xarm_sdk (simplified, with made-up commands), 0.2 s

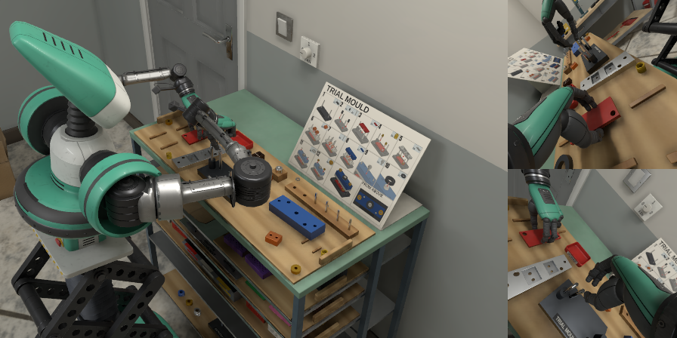R 483 52 131, 9 2 -100, 94 34 9, 17, tips 15 31 124, 24 63 126, 6 63 125, -10 40 66, -21 39 59. L 537 278 30, 1 -12 -99, 1 99 -12, 44, tips 15 -18 124, 24 -77 125, 6 -79 126, -10 -41 56, -22 -42 51. Base. Camera -306 -1141 1121, 49 63 -61, 79 -61 0
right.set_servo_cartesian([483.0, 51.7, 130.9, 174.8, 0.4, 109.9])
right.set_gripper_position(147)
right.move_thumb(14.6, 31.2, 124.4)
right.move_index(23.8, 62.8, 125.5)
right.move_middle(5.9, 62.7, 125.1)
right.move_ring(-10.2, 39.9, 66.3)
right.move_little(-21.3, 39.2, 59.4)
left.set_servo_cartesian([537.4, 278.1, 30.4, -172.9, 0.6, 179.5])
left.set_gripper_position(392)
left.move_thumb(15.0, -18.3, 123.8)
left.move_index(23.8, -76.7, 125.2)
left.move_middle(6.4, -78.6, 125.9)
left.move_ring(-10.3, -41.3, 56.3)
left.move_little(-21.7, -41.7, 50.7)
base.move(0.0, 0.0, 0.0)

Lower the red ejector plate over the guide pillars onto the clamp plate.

right.set_servo_cartesian([483.0, 52.1, 130.8, 174.8, 0.5, 109.9])
right.set_gripper_position(148)
right.move_thumb(14.6, 31.1, 124.4)
right.move_index(23.8, 63.3, 125.6)
right.move_middle(5.9, 61.9, 125.0)
right.move_ring(-10.2, 40.0, 66.3)
right.move_little(-20.9, 39.1, 59.4)
left.set_servo_cartesian([537.1, 281.8, 29.0, -173.1, 0.4, 179.5])
left.set_gripper_position(263)
left.move_thumb(15.9, -27.2, 122.4)
left.move_index(23.4, -71.5, 124.4)
left.move_middle(6.3, -70.5, 124.4)
left.move_ring(-10.1, -43.2, 55.4)
left.move_little(-21.0, -40.9, 51.0)
